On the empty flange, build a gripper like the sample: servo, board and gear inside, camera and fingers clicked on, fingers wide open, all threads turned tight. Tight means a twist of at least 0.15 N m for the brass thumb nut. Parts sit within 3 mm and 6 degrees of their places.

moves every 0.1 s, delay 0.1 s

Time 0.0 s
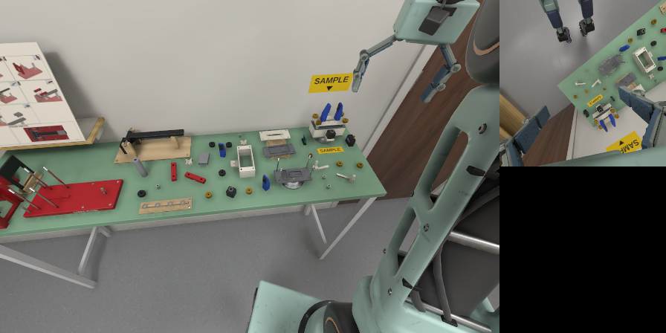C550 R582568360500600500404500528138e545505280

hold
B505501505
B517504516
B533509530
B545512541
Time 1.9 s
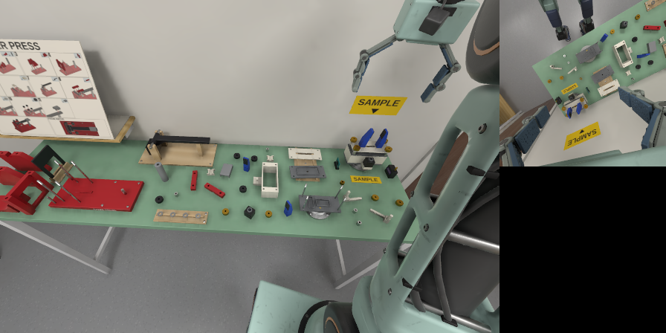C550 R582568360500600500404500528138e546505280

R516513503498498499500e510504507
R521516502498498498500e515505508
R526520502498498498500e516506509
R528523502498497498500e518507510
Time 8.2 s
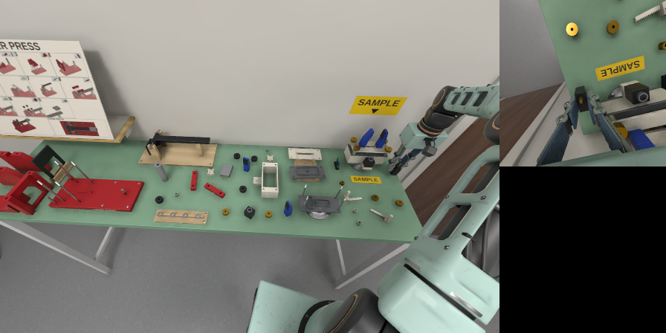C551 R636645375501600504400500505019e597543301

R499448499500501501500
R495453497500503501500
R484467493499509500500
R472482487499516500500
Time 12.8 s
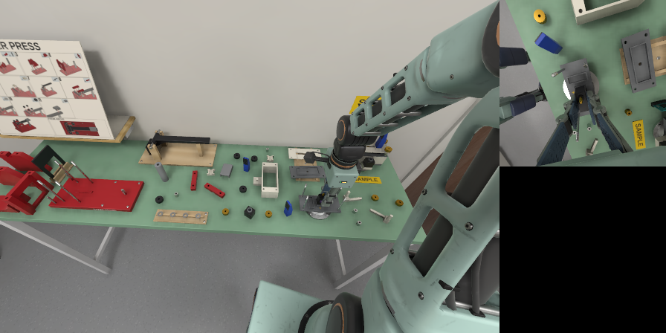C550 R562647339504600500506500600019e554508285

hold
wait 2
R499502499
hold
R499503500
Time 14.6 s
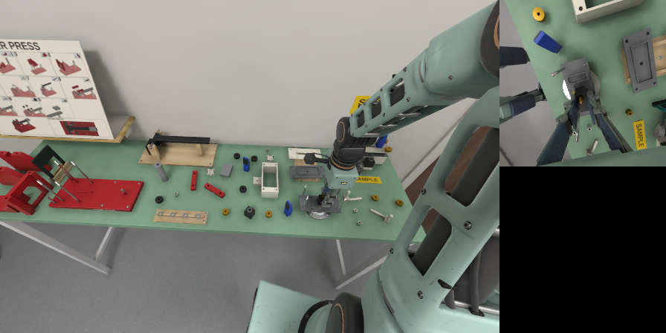C551 R563647338504600500506500600019e554508285

R501503499
R500504500
R500504500500500500500
R500505500
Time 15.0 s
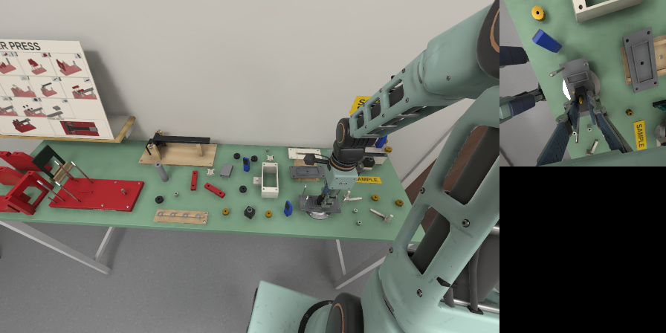C550 R563648338504600500506500600019e554509286

hold
R500504500500500500500
hold
hold
R500503500
R500500500
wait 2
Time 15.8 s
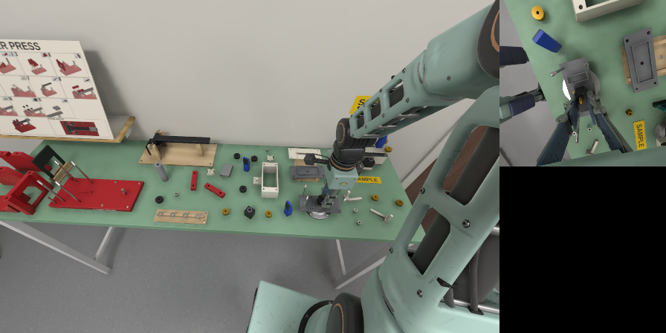C551 R563648338504600500506500600019e554508285

hold
hold
R500500500500500500517
hold
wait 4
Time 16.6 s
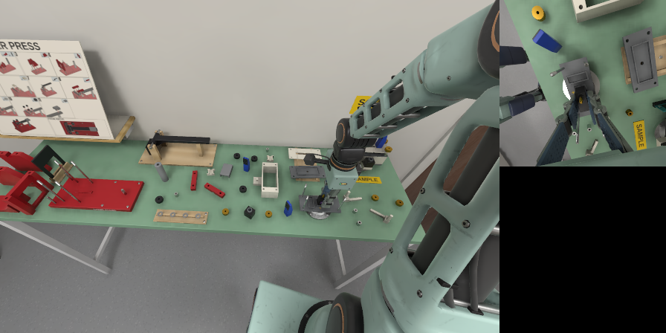C550 R563648338504600500506500600029e554508285

hold
hold
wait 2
R500490501500500500516
R501478501
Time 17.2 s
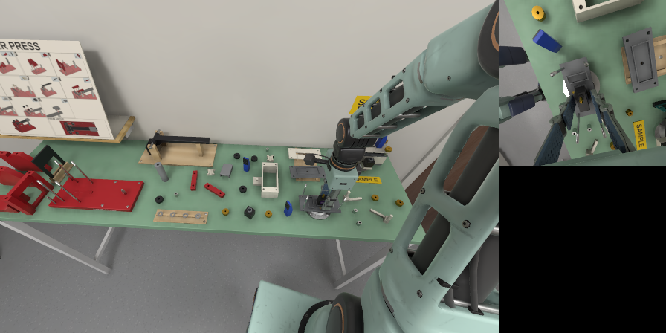C550 R563648338504600500506499600036e554508285

R503465504
R505457511
R512463523500501501500
R519475534
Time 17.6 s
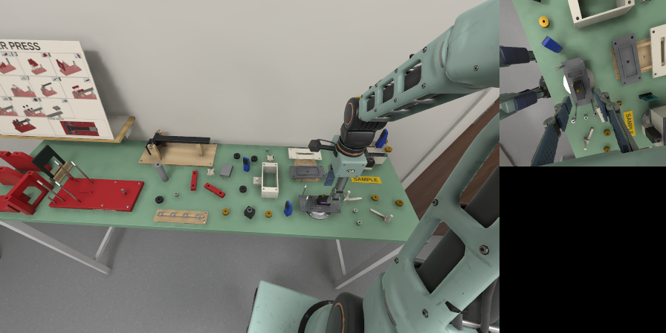C550 R564632342504600501506499600052e552504277

R524488543499500501500
R525496547499500501500
R526501548500500501500
R526502548500500501500
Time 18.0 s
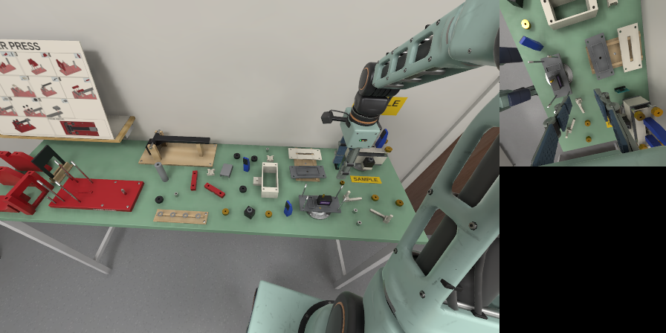C550 R573626358503600499506500600052e557509286

R526505547501500501500
R524510545501500501500
R520521537e518531530
R514531526
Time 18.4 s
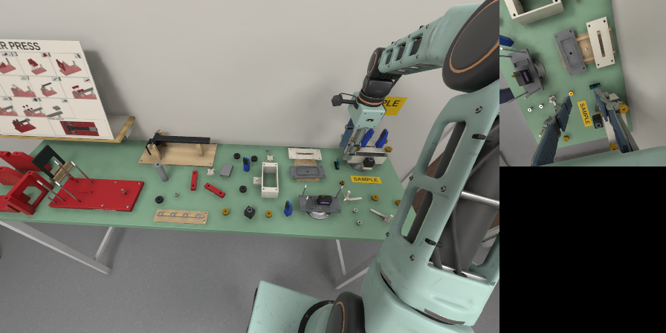C550 R585630380501600499506501600052e567525305

R508531514
R503525505
R500514501
R500505500501500500500
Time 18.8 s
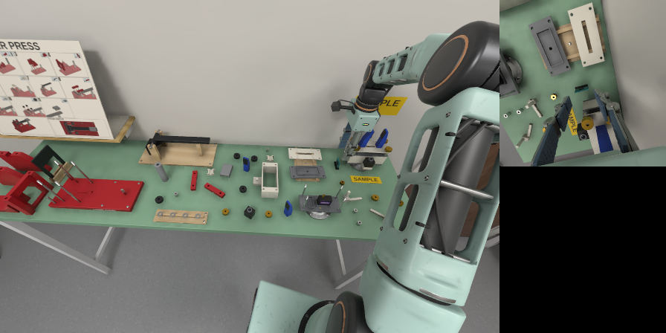C551 R588641386501600499506501600052e569531310

hold
hold
R499507499
R498515499
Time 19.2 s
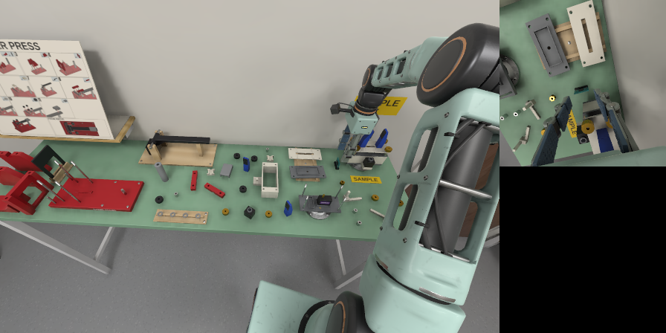C550 R588642386501600500506500600052e569532311

R498521499
R499521499
R500519499
R500515500
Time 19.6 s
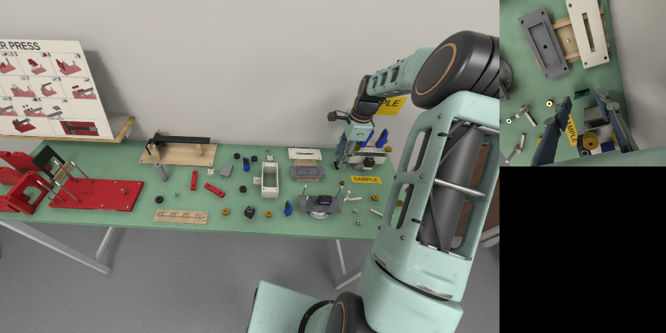C551 R588651385501600499506501600052e570535313

R500510500
R500503500
hold
hold
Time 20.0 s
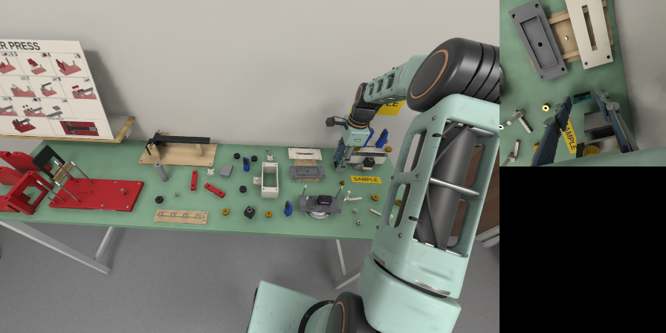C550 R588654385501600500506500600052e570536314

R500500500500500500475
hold
hold
hold
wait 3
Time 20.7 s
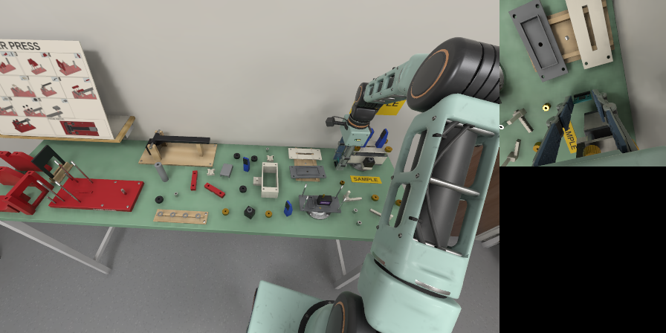C550 R588654385501600500506500600039e570536314

hold
hold
hold
R500498500
R500489500
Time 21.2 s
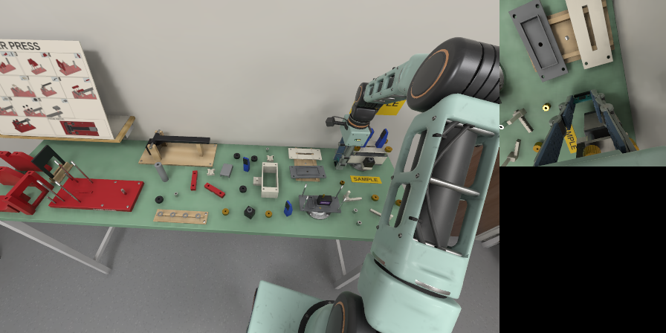C551 R588654385501600500506500600037e570536314

R500477500
R500463500
R499453499
R495450494
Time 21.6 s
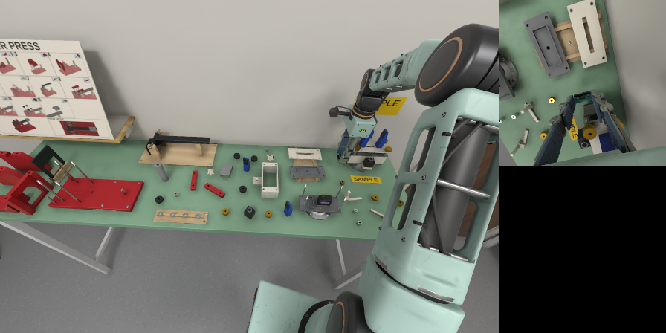C551 R588639385501600500506500600037e568529309

R489452487
R480466475e490472472
R472481465
R469492459
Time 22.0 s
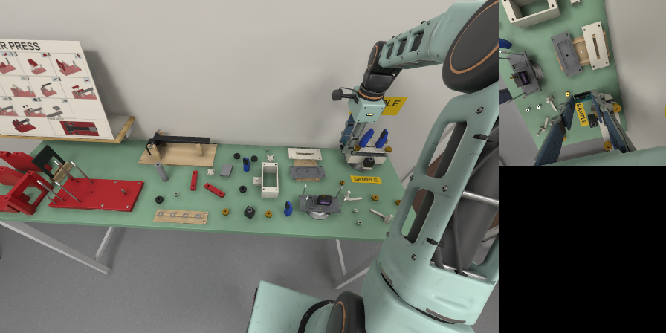C550 R580624375501600501506499600037e563517297

R466497457
R466500456
R466501456
R466503456
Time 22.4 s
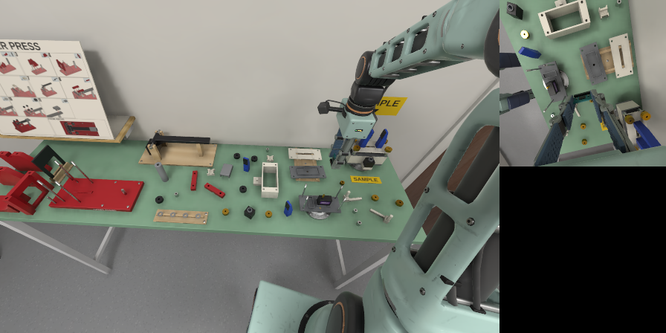C550 R565623356501600501506499600037e554507282

R468506459
R474515467
R482524477
R489531486
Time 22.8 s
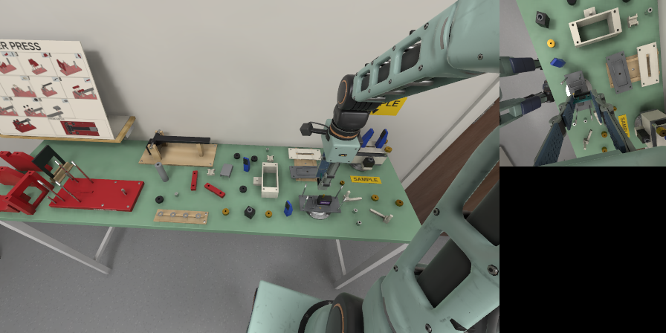C550 R554630341501600500506500600037e549503274

R494533492
R497530497
R499524500
R500513500
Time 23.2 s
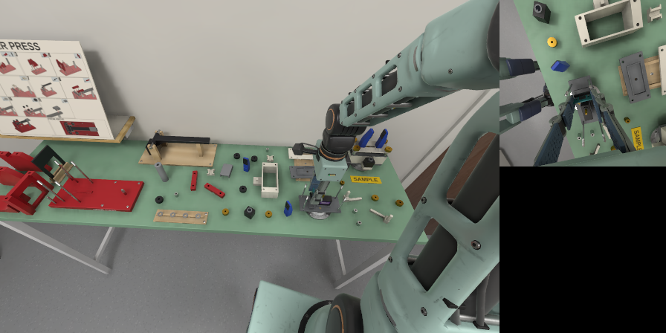C551 R552642339500600499506501600037e550506280

R501504500
hold
R500500500
hold
R500502500
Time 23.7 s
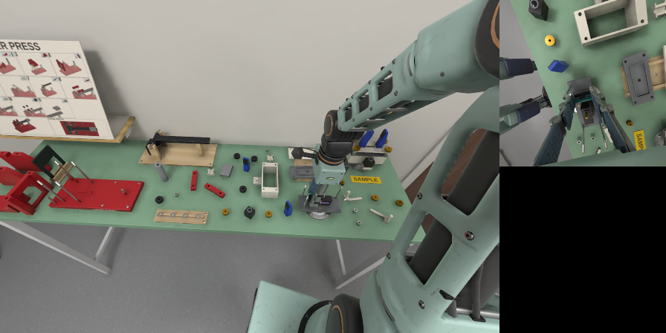C550 R552644339500600500506500600037e551507283

R500505500
R500506500500499500500
R500505500
R500505500
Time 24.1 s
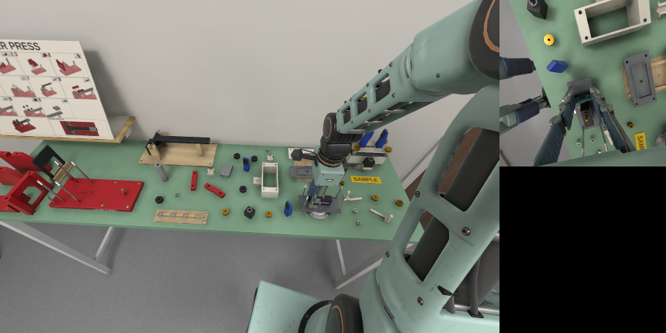C550 R552646339500600500506500600037e551508284

R500500500
hold
hold
hold
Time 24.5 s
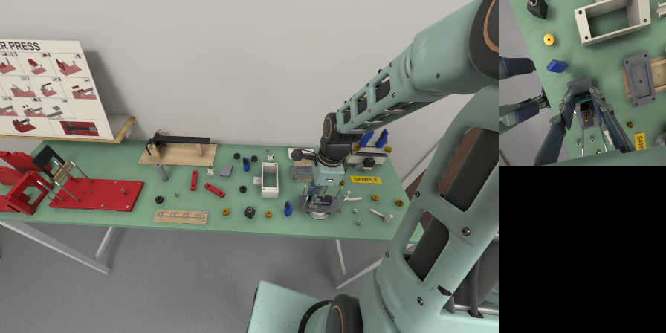C550 R552645339500600500506500600037e551507284

hold
hold
hold
R500502500
R500503500
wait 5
R501503500
R501503499
R500503499
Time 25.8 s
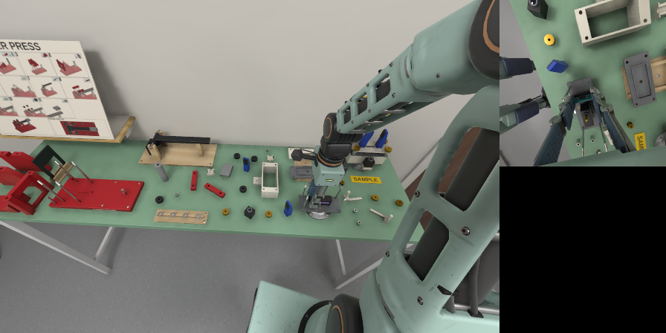C550 R552646339500600500505500600037e551508284

R499503499
hold
hold
R498503500
hold
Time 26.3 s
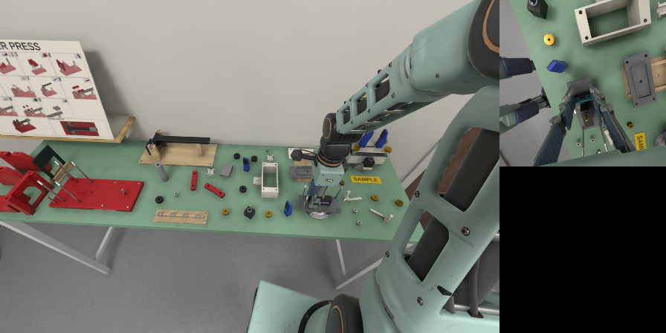C550 R552646339501600500506500600037e551508284

R499503501
R500503501
R501503502
R501503501
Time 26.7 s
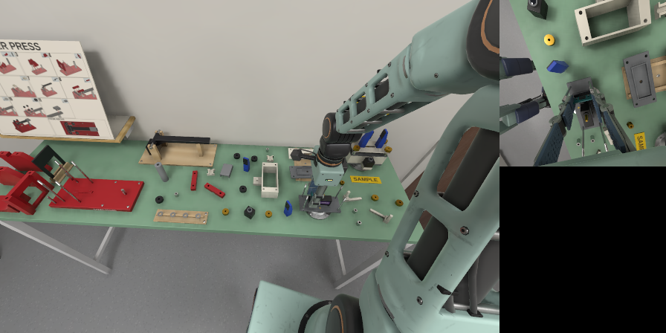C550 R552646339500600500506500600037e551508285

R502503501
R503503501
R503503500
hold
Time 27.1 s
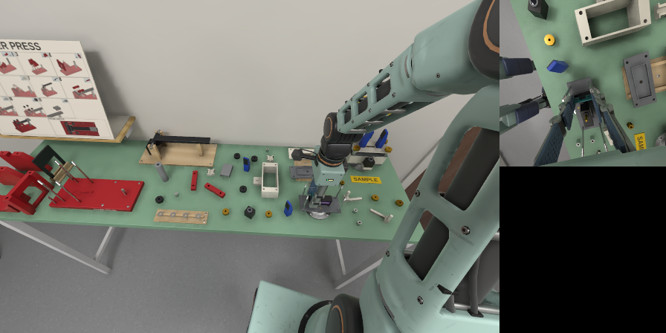C550 R552646339500600500505500600037e552508285

R502502499
R501501500
R501501500
R501503500500500500500
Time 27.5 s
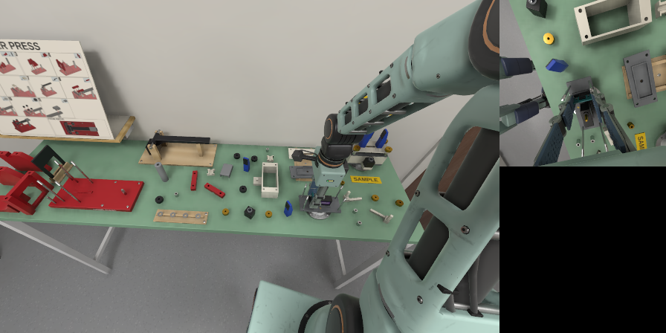C550 R553646339500600500506500600037e552508285

R500504500
R500503500500501500500
R500503500
R500504500
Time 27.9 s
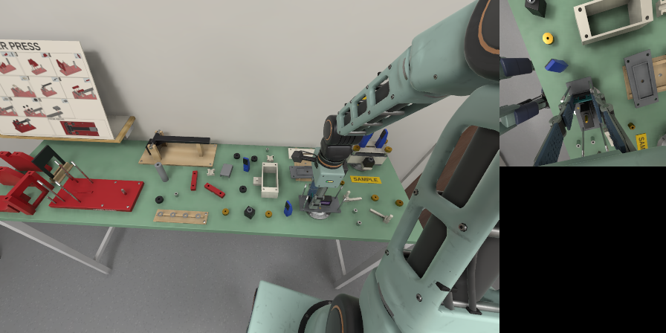C550 R553647339500600500506500600037e552508285

R500505500
hold
R500504500
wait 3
R500500501
hold
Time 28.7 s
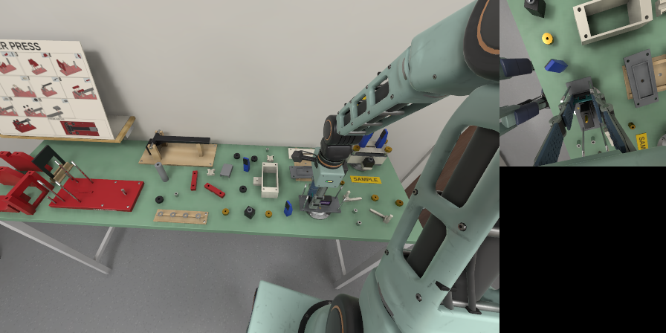C550 R553647339500600500506500600037e552508285

hold
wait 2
R500501500500500500517
hold
hold
